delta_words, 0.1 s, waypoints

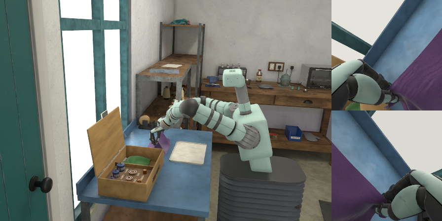R -7 669 1796, -1 100 7, -99 -2 17, 0, tips 14 32 105, 18 40 105, 5 39 105. L -44 671 1587, -4 99 -10, 99 2 -16, 0, tips 13 -33 106, 18 -41 105, 6 -42 107. Base. Camera 758, 1 28 96, 100 -3 0

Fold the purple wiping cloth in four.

R left 24 down 19 away 4 tipnear 1 tipright 4 open 1t502522491i498486493m499494496 L left 23 down 20 away 5 tipnear 1 tipright 5t502474489i498516493m498510494 B500499500
